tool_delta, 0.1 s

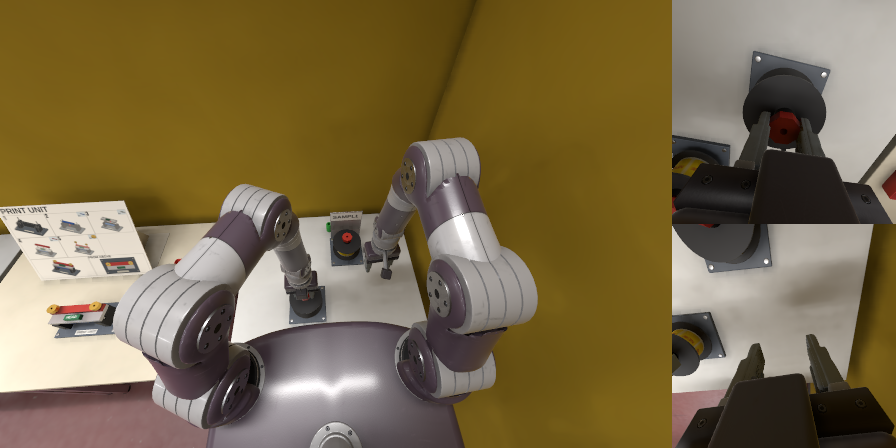R 132 731 355, 0 100 0, 99 0 16, 54. L -103 803 287, 0 100 0, -99 0 -11, 34. Base. Camera 913, 0 82 58, 100 0 0

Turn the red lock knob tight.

R500500500 L500500500500500500492 B500500500
